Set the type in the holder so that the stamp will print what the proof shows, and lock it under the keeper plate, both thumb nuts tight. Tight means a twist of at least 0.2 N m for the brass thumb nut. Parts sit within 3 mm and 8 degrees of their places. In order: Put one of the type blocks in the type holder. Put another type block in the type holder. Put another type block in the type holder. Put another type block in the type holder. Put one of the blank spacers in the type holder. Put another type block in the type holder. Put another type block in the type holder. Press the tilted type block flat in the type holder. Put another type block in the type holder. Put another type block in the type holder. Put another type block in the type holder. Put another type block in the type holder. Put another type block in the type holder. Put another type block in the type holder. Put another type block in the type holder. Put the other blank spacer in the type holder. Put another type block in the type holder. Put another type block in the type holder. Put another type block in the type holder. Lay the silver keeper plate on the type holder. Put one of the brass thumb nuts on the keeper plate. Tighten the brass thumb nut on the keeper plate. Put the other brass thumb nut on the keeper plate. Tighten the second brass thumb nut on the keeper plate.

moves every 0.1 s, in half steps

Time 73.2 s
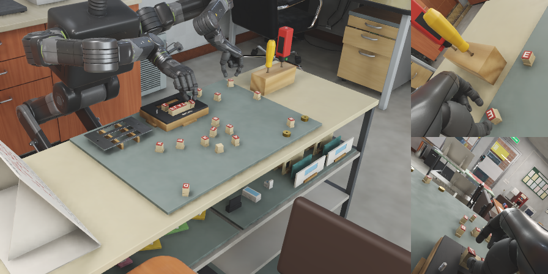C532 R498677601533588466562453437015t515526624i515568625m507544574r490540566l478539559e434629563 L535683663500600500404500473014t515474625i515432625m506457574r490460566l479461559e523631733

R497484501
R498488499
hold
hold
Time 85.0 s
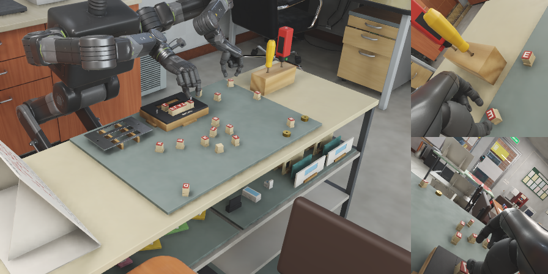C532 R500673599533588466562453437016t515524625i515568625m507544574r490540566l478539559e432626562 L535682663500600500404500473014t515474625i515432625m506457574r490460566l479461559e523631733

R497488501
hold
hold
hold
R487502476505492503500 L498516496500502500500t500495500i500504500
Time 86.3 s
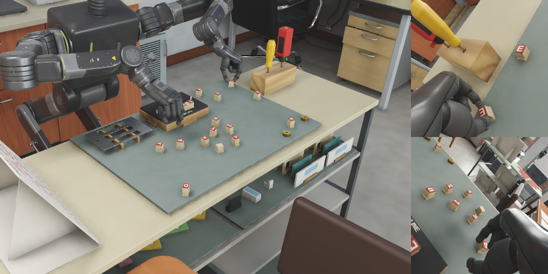C532 R484680560513599495592486465015t515525625i515568625m507544574r490540566l478539559e383631536 L535688662500600500403500475005t515467624i515438625m506456572r490460563l479461557e524632733

R462514404508470521500 L497448498m500500497r500500497
R472510431504476516500 L488444488501506498500m500500497r500500497l500500498
R479508454503484511500 L475456475501514498500t502485495m500500497r500499497l500500498
R487504478 L455476454502524497500
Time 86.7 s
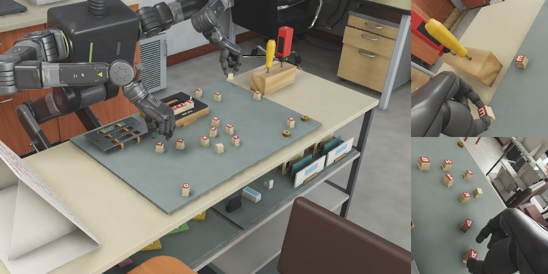C532 R478683544501600501598499480015t515525625i515568625m507544574r490540566l478539559e375634535 L533678659501600500402501479005t515467624i515438625m507456568r490460560l479460554e524628731

R495500492499498502500 L438488432500532496500m500500497r500499497l500499498e514448431
Re503492502 L424480414500540496500e510434410
L413466405499546495500m500500497r500499498l500499498e501428398
L407460399499548495500e496430392
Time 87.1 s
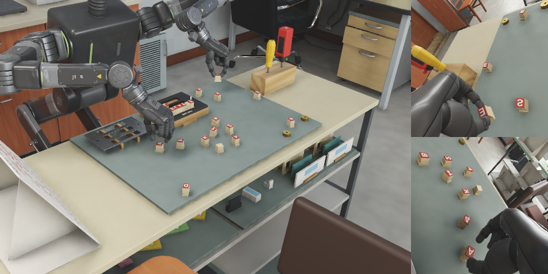C532 R478683543501600500598499481015t515525625i515568625m507544574r490540566l478539559e375633535 L519674643505600500400505505005t515467624i515438625m507456565r490459557l478459552e526616714

L407468399499548495500e490438393
L408480397496550495500m500499499r499499499l500499500
L408490397496550495500
L407498399496550495500e478476390
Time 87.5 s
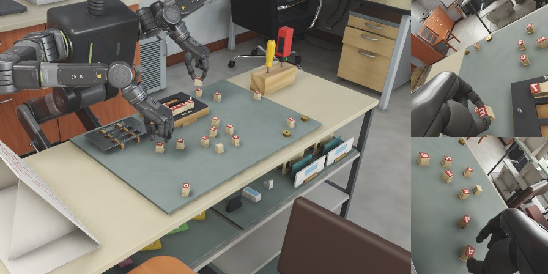C532 R477683543501600500598499481015t515525625i515568625m507544574r490540566l478539559e375633535 L502670622509600497408509538005t515467624i515438625m507455563r490458556l478458551e523606692

L409498400496550495500e474482397
L419498411495544497500e475490414
L432498423495538497500e479498431
L450506444497528498500e486504447
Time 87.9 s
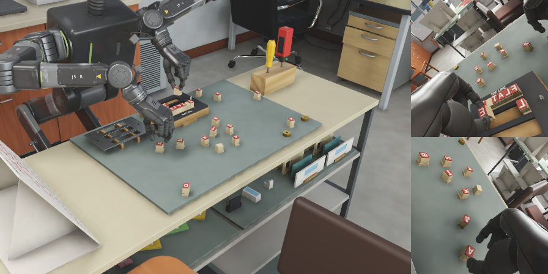C532 R477683543501600500598499481015t515525625i515568625m507544574r490540566l478539559e375633535 L485670603511599492424513564005t515467624i515438625m507455563r489457556l478458551e518602673

L468516464496518500500
L485528482497510501500
L495538497
L501528503
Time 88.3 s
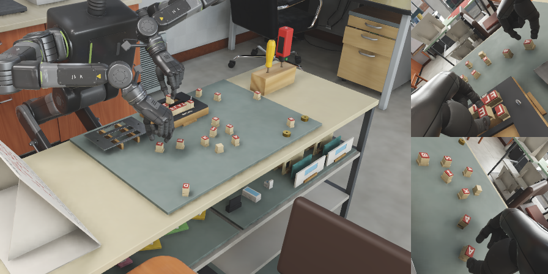C532 R477683543501600500598499481015t515525625i515568625m507544574r490540566l478539559e375633535 L481676597510599491430514570005t515467624i515438625m507455563r489457556l478458551e517605666

L501510503497500501500
hold
hold
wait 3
R501498505 L502498504
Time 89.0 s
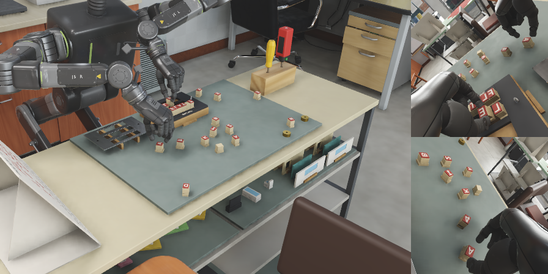C532 R477683543501600500598499481015t515525625i515568625m507544574r490540566l478539559e375633535 L481677597510599490430514570005t515467624i515438625m507455563r489457556l478458551e518606666

hold
hold
hold
L499500502
L497502501
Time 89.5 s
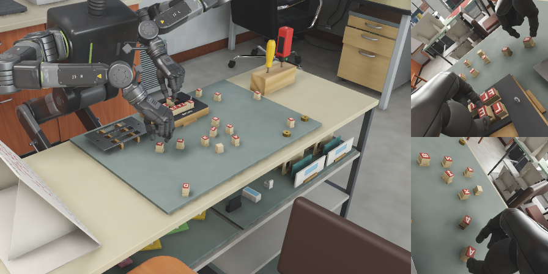C532 R478683544501600500598499481015t515525625i515568625m507544574r490540566l478539559e375633535 L481677598510599490430514570005t515467624i515438625m507455563r489457556l478458551e518606666

L494506499
L493506496498498499500
L495506497
L497506501
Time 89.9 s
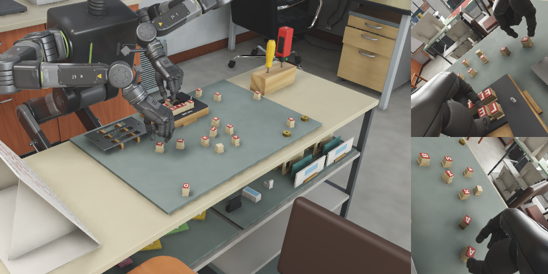C532 R478683544501600500598499481015t515525625i515568625m507544574r490540566l478539559e375633535 L480679597510599489430515570005t515467624i515438625m507455563r489457556l478458551e517607664

L498504503
L497502505502500501500
L499500502507500507500
L502500497515500514500e508506510
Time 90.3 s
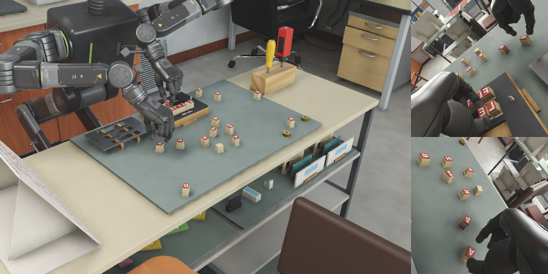C532 R478683544501600500598499481015t515525625i515568625m507544574r490540566l478539559e375633535 L480680597509599491430512570005t515467624i515438625m507455563r489457556l478458551e518608663

L505502496517500515500
L502502497510500511500
L501500498504500505500
hold
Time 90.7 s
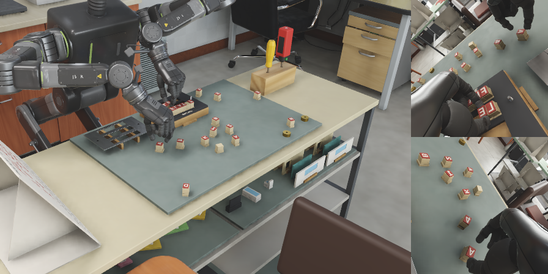C532 R478683544501600500598499481015t515525625i515568625m507544574r490540566l478539559e375633535 L480681596501600499429501570005t515467624i515438625m507455563r489457556l478458551e519609664

L499498502
hold
hold
R500514500t500504500i500497500 Lt501490497i502510497
